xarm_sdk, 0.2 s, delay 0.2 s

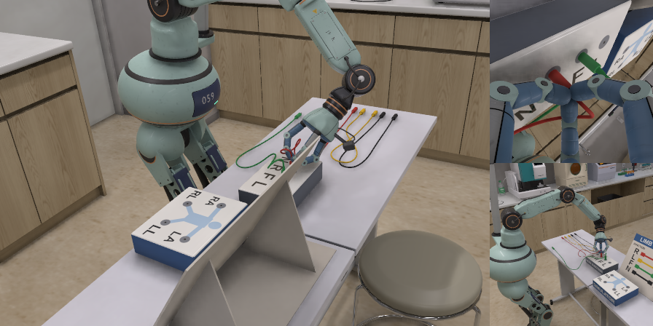R 486 -239 821, -42 -62 -66, -40 -53 75, 2, tips 0 -10 130, 9 2 133, -8 2 133. Base. Camera 967 -1180 1417, -48 73 -49, 85 52 -6
arm.set_servo_cartesian([485.9, -238.5, 820.7, 131.5, -1.1, -35.4])
arm.set_gripper_position(13)
arm.move_thumb(0.0, -9.5, 130.3)
arm.move_index(9.2, 1.9, 133.5)
arm.move_middle(-8.0, 2.1, 133.3)
base.move(0.0, 0.0, 0.0)

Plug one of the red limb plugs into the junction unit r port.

arm.set_servo_cartesian([497.1, -219.3, 846.7, 132.1, -1.1, -35.2])
arm.set_gripper_position(124)
arm.move_thumb(0.0, -17.9, 132.6)
arm.move_index(16.2, 9.9, 132.8)
arm.move_middle(-16.6, 9.9, 132.6)
